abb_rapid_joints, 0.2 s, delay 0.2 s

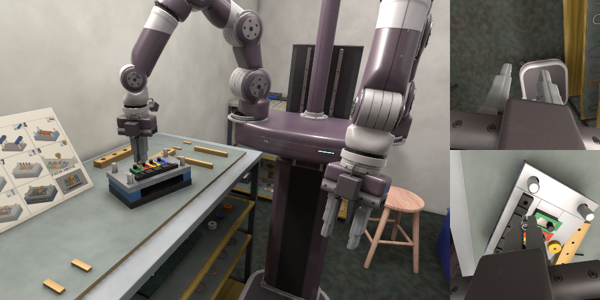R joints 40 13 34 101 0 32 -59, 325 -412 146, -1 0 -100, 32 -95 -1, 9. L joints -7 21 14 121 11 11 -22, 424 134 148, 21 -6 -98, -32 -95 -1, 36. Torso joints 781. Base. Camera 880 113 462, -84 -39 -36, -43 90 3
T_ROB_R: MoveAbsJ [40.2,12.8,34.1,101.4,-0.2,32.2,-58.8], vmax, fine, tool0;
T_ROB_R: g_MoveTo 8.6;
T_ROB_L: MoveAbsJ [-7.2,21.3,14.2,121.1,11.0,11.1,-21.9], vmax, fine, tool0;
T_ROB_L: g_MoveTo 36.4;
Set_torso [781.2];
Set_base [0.0,0.0,0.0];

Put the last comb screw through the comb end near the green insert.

T_ROB_R: MoveAbsJ [39.9,13.0,34.2,101.2,0.8,32.0,-60.6], vmax, fine, tool0;
T_ROB_R: g_MoveTo 0.0;
T_ROB_L: MoveAbsJ [-7.1,21.3,14.2,121.0,11.2,11.1,-22.1], vmax, fine, tool0;
